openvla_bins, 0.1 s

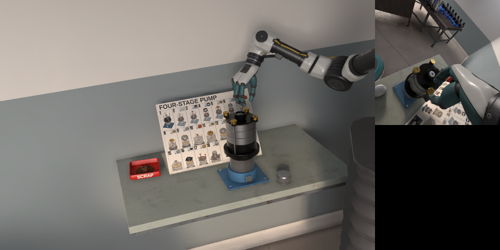R 227 -95 1491, 9 90 42, -77 33 -54, 32, tips 15 23 124, 24 70 125, 6 70 126, -10 41 66, -21 39 60. Base. Camera 880, -9 -90 -43

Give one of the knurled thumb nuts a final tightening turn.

127 128 130 128 128 128 85 128 128 128 128 128 128 128 128 128 128 128 128 128 128 128 128 128 128
